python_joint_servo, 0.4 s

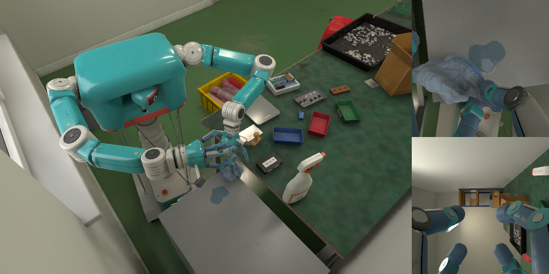R joints 97 18 -63 47 -19 31 -27, 622 164 1151, 21 98 1, -70 16 -70, 44, tips 0 -29 123, 28 0 123, 0 29 123, -28 0 123. L joints 52 70 -51 121 -111 67 30, 469 246 827, 36 -25 -90, 76 -47 44, 0, tips 0 9 125, 75 0 122, 0 -3 127, -75 0 122. Torso joints 348. Camera 1002 -49 1756, -58 22 -79, 41 91 -5
right.servo_j([1.691, 0.307, -1.098, 0.819, -0.330, 0.535, -0.480])
right.gripper.move(0.044)
right.move_thumb(0.000, -0.029, 0.123)
right.move_index(0.028, 0.000, 0.123)
right.move_middle(0.000, 0.029, 0.123)
right.move_ring(-0.028, 0.000, 0.123)
left.servo_j([0.915, 1.214, -0.887, 2.116, -1.944, 1.174, 0.529])
left.gripper.move(0.000)
left.move_thumb(0.000, 0.009, 0.125)
left.move_index(0.075, 0.000, 0.122)
left.move_middle(0.000, -0.003, 0.127)
left.move_ring(-0.075, 0.000, 0.122)
torso.move(0.348)

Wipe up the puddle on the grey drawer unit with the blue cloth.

right.servo_j([1.696, 0.310, -1.099, 0.820, -0.329, 0.535, -0.476])
right.move_index(0.029, 0.000, 0.123)
right.move_ring(-0.029, 0.000, 0.123)
left.servo_j([0.868, 1.045, -0.980, 1.996, -2.157, 1.034, 0.549])
left.move_thumb(0.000, -0.024, 0.099)
left.move_index(0.076, 0.000, 0.121)
left.move_middle(0.000, 0.043, 0.082)
torso.move(0.346)
